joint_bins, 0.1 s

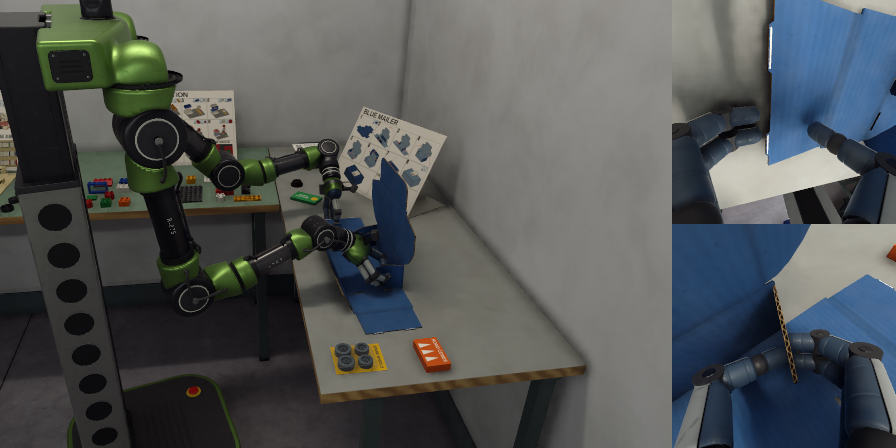R joints -6 0 106 -3 -44 121, 634 -251 829, 57 -53 -62, -69 -72 -2, 0, tips 0 -3 125, 12 10 129, -12 12 130. L joints 2 35 63 57 -106 89, 642 115 810, -6 -28 -96, -20 -94 28, 44, tips 0 31 130, 12 -31 130, -12 -29 130. Torso joints 540. Base. Camera -27 -1274 1613, 39 80 -46, 91 -42 4

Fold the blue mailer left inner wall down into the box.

128 128 128 128 128 128 0 128 128 128 128 128 128 128 128 128 128 128 128 128 128 128 91 128 128 128 128 128 128 128 128 128 128 128 128 128
